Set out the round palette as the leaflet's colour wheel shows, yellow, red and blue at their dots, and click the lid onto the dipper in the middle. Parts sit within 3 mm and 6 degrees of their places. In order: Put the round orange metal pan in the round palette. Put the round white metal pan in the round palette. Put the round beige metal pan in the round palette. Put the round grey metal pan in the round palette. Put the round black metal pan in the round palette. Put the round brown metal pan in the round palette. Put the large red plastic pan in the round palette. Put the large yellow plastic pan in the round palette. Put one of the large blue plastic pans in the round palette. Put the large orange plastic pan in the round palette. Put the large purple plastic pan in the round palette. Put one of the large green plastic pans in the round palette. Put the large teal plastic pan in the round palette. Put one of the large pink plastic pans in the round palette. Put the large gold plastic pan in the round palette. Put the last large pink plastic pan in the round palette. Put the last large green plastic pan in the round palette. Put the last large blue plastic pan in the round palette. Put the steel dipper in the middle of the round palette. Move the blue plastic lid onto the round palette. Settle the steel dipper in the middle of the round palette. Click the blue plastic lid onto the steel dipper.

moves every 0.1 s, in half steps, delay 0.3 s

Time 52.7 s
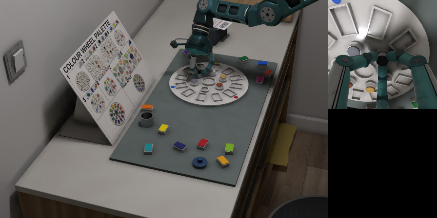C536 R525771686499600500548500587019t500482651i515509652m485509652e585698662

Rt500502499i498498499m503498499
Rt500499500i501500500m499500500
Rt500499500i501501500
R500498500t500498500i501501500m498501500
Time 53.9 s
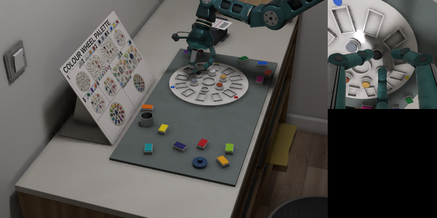C536 R525765690492600505546499589039t500472652i524514652m476514652e588701662

R505498567526490524500t500500501
R506498569526490521500
R505496572527490518500
R504496573528490517500
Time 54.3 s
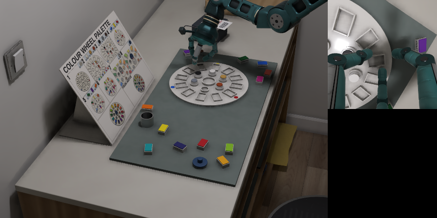C536 R526764704474594521539490592042t500470652i525514652m475514652e594704663

R504498570528492517500
R506498562525494512500
R504498548520494508500
R501498526
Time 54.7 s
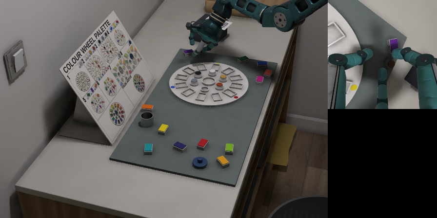C536 R526763721459584536534477591041t500471653i525514652m475514652e598705666

R500500507503500501500
hold
hold
R507510503
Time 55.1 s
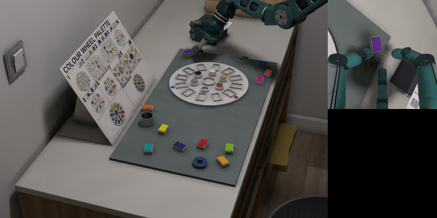C536 R527763729454577544532468589041t500471653i525514652m475514652e600704668

R511522509
R512526511
R508524509
R505522504
